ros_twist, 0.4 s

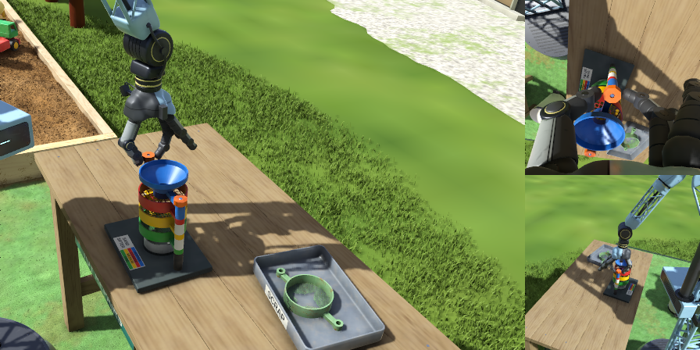R 306 450 986, 1 0 -100, 20 98 0, 35, tips 0 -31 175, 30 119 162, 0 28 178, -30 113 167. Base. Camera 1096 -392 1652, -41 75 -52, 83 54 12

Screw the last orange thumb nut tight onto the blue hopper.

twist: {linear: {x: 0.000, y: -0.001, z: 0.000}, angular: {x: -0.01, y: 0.01, z: 1.78}}
gripper: {position: 0.027}
thumb: {thumb_x: 0.000, thumb_y: 0.012, thumb_z: 0.003}
index: {index_x: 0.000, index_y: 0.015, index_z: -0.013}
middle: {middle_x: 0.000, middle_y: -0.012, middle_z: 0.000}
ring: {ring_x: 0.000, ring_y: 0.024, ring_z: -0.023}
cmd_vel: {linear: {x: 0.000, y: 0.000}, angular: {z: 0.000}}
